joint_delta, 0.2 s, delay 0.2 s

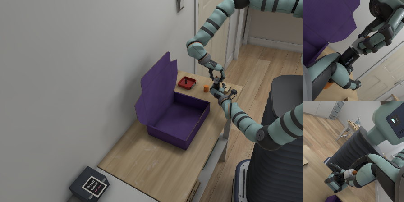R joints 96 33 -119 73 -58 94 16, 406 -126 964, -8 1 -100, -97 21 8, 22, tips 12 22 104, 18 56 105, 3 56 105. L joints 30 6 -65 65 36 21 77, 398 -179 899, -9 -100 4, -99 9 6, 1, tips 5 -16 104, 16 -30 61, 5 -29 60. Torso joints 343. Base. Camera 345 846 1723, 30 -67 -67, -95 -30 -12

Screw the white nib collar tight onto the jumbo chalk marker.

R473650525649682172941486t502516496i499490497m500495498 L498501504506502491497502t500500500i500498495m500497493 B500500500
